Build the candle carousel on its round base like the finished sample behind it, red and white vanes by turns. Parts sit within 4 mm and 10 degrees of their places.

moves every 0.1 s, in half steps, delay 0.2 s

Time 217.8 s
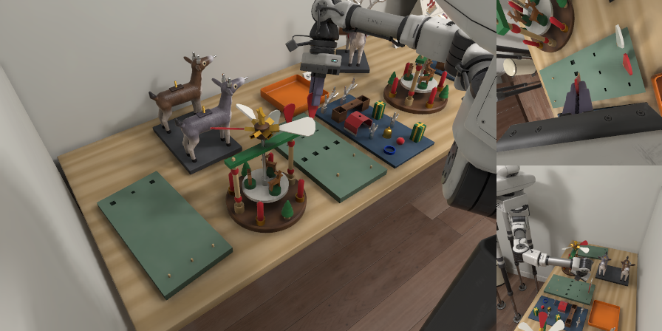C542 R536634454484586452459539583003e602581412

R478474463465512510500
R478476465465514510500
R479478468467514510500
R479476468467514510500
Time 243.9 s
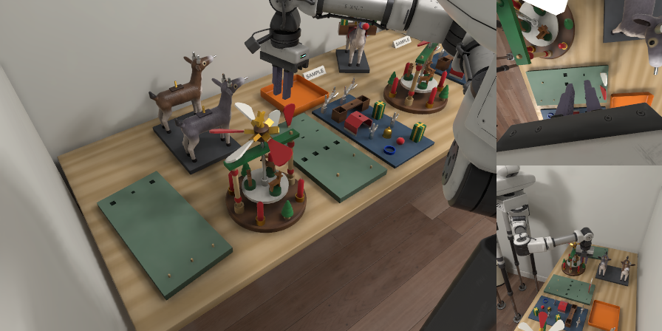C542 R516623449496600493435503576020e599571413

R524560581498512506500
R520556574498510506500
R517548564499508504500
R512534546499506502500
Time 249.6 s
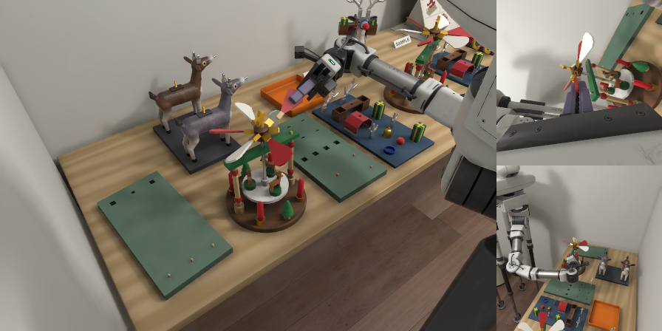C542 R518611424433510426467585541003e613614396

R500500500500500500500
hold
hold
hold
hold
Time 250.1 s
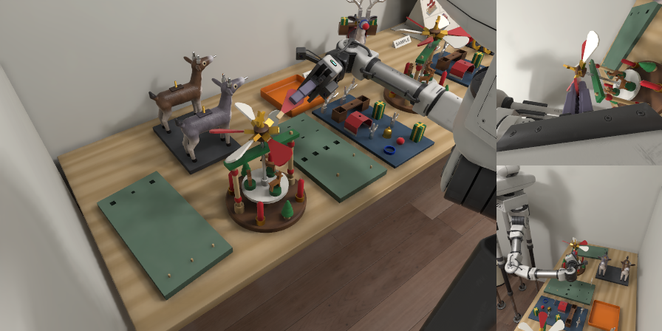C542 R518611423433509426467585541003e614615396

R496500499
R492500498499502497500
R489500496
R489498496499500497500
R489500494501500496500
R492500493
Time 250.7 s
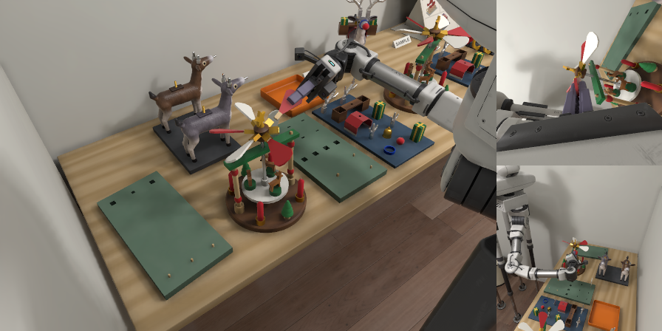C542 R516610422433510427468586541003e613614396

R494500494
hold
R497502497498500499500
R497502497
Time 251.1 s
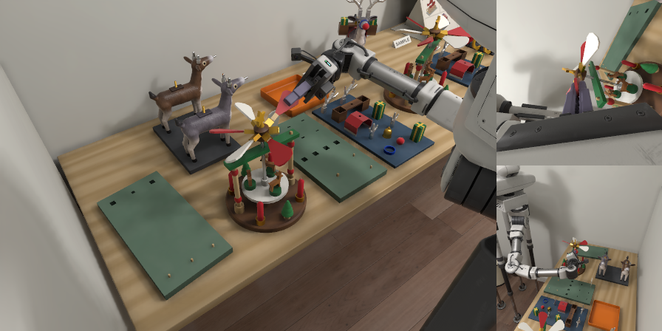C542 R514610421433511427470586541003e613614396

R496502494
R496502494
R497502495
R497502495
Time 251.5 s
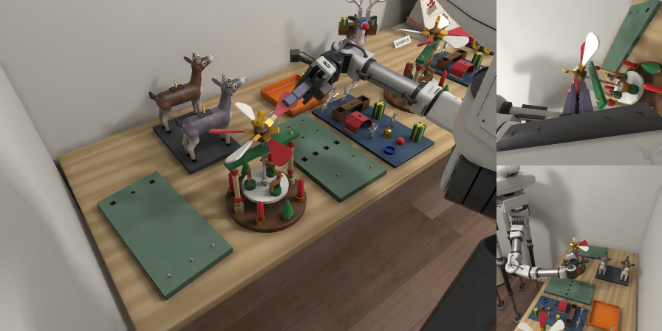C542 R513611420433511427470586540003e613615396

R496500494
R496500494
R496502494
R496502494
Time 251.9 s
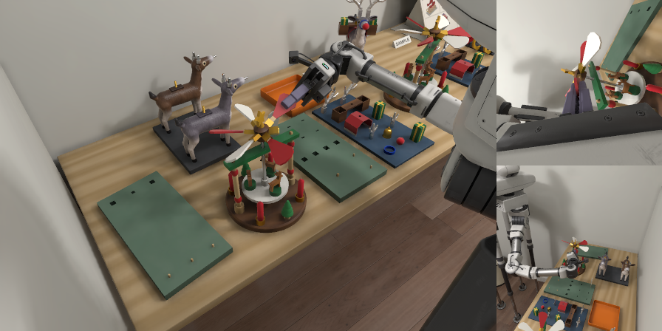C542 R513611419433511427470586540003e613615396

hold
R497500495
R496502494
R496502494
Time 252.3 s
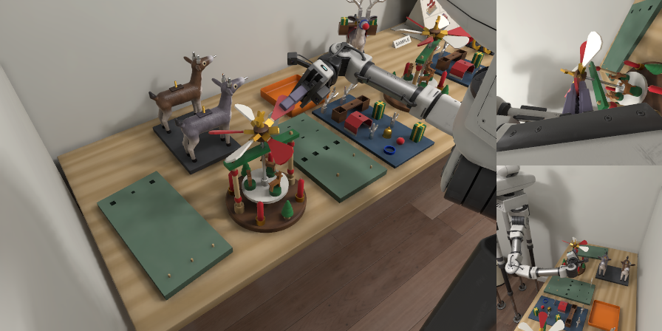C542 R512611418433511427470586540003e613616395

R497500497
R499500497
hold
hold
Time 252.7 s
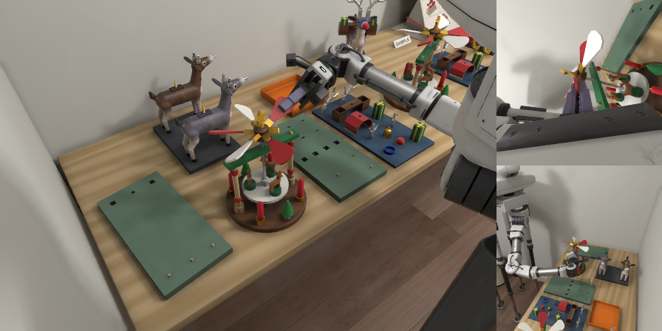C542 R511611417433511427470586540003e613616395

hold
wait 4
R500502500497500501500
R500504500493500502500
R497504501491498503500
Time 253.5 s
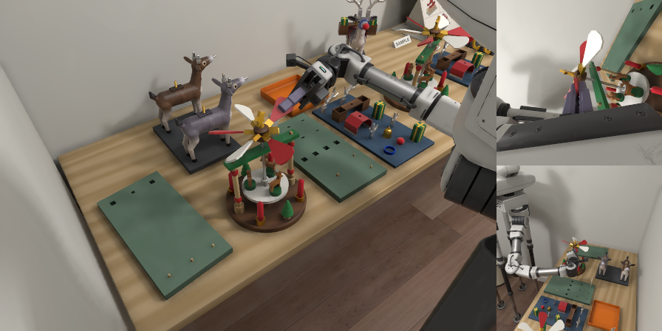C542 R511612417433511427470586540003e613617395

R497504501491498503500
hold
hold
hold
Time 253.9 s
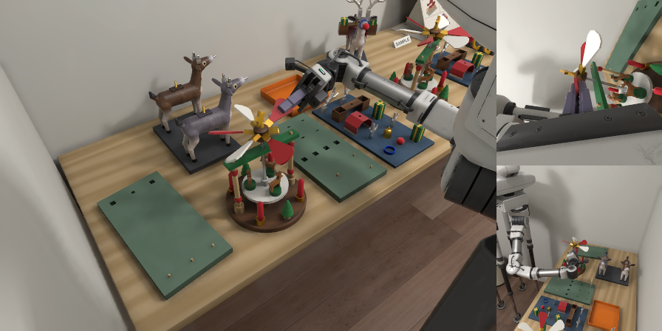C542 R511612417433504426468588534003e612619395

hold
R500500500500500500517
hold
hold
hold
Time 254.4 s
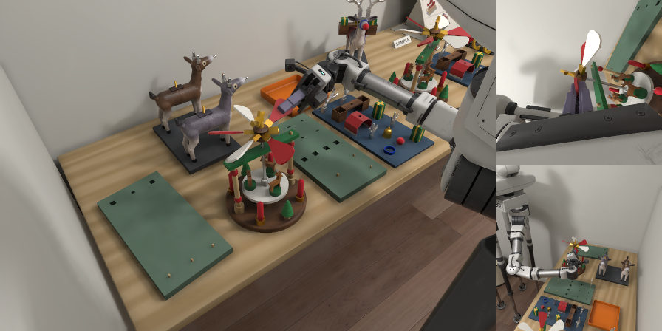C542 R511612417433504426468588534007e612619395

hold
hold
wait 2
R507498511
R517494525
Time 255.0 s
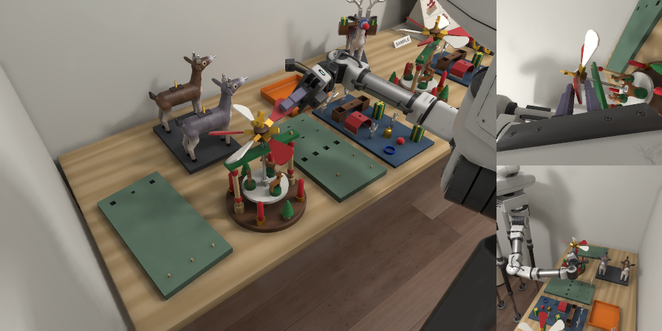C542 R511612417433504426468588534020e612619395

R526492536
R532492544
R526494544496506492500
R517498537494512485500
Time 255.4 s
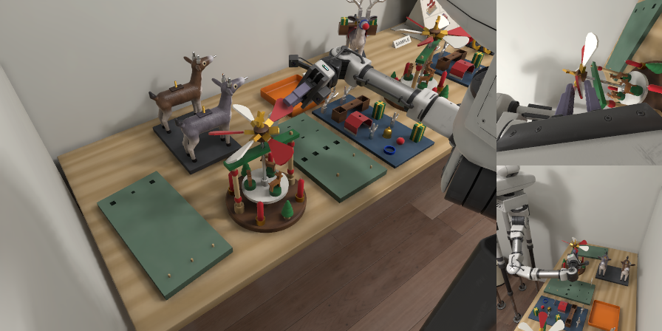C542 R515611423433504426468588534020e611616397

R508504532492518480500
R503508528489522475500
R499510527488526473500
R498512525488526471500
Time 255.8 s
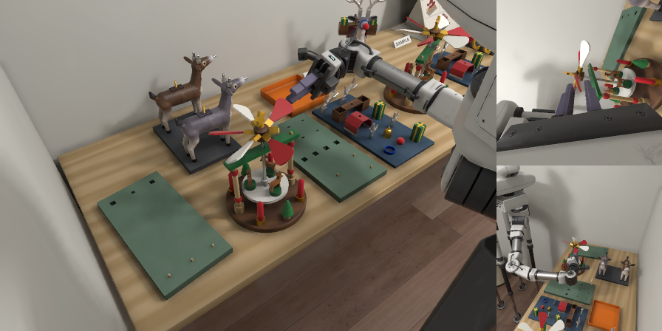C542 R518611431427509433482593532020e615611397

R498512525488524471500
R496514524488524473500
R494514523488524473500e524464497
R494514523488524473500
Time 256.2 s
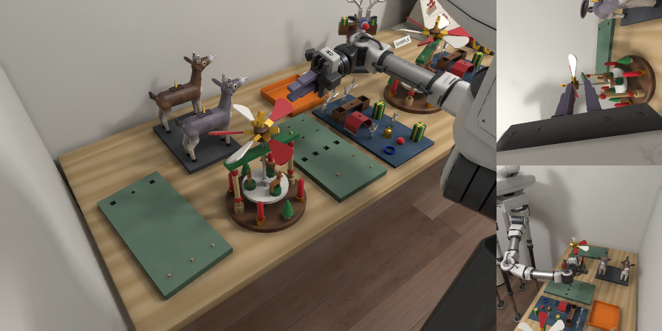C542 R518614436419521446508597525020e620606396

R496516524488526473500
R497518522490524473500
R495516522488524471500
R494516523488524471500
